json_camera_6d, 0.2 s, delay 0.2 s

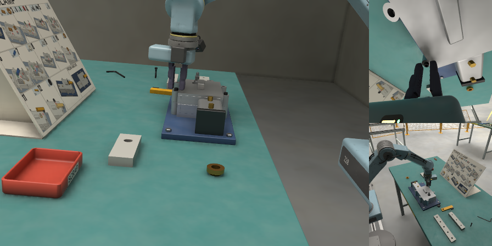R -11 -93 1006, -8 94 32, 96 16 -22, 16. Base. Camera 317, 8 -95 -31
{"arm": {"position": [-0.011, -0.093, 1.006], "rotation": [0.256, -0.287, 0.923, 0.963, 0.156, -0.219], "gripper": 0.016}, "base": [0.000, 0.000, 0.000]}

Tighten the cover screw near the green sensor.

{"arm": {"position": [-0.012, -0.094, 1.013], "rotation": [-0.575, -0.305, 0.759, 0.814, -0.119, 0.569], "gripper": 0.016}, "base": [0.000, 0.000, 0.000]}
